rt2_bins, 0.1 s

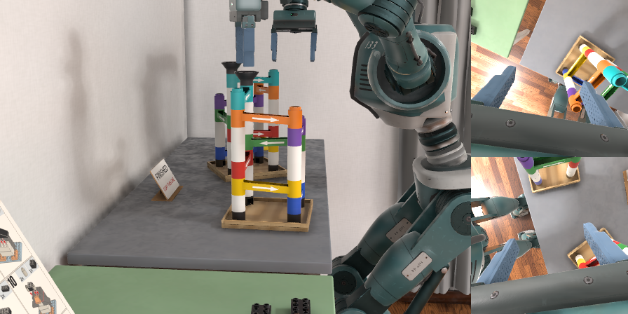R 318 -26 373, 2 31 -95, 100 -5 0, 90. L 400 419 398, 0 0 -100, 25 -97 0, 90. Base. Camera 263 1706 486, 12 -97 -22, -99 -12 -1

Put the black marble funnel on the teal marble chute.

1 128 128 128 128 128 128 46 128 128 128 128 128 128 47 128 128 128
